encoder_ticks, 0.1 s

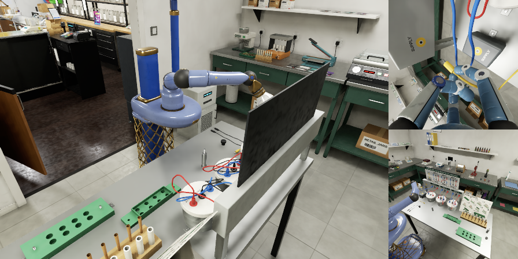R joints -140 -68 -92 95 -95 52 -103, 698 136 212, 62 27 -74, -78 31 -54, 17, tips 0 28 103, 9 5 145, -9 6 145. Torso joints 579. Base. Camera 1104 -984 794, -56 65 -51, 75 66 2
453,1270,1005,3124,972,2635,876,17,0,28,103,9,5,145,-9,6,145,579,0,0,2048

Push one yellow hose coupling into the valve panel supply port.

398,1235,972,2981,1045,2582,720,2,0,28,102,0,5,140,0,5,141,581,0,0,2048
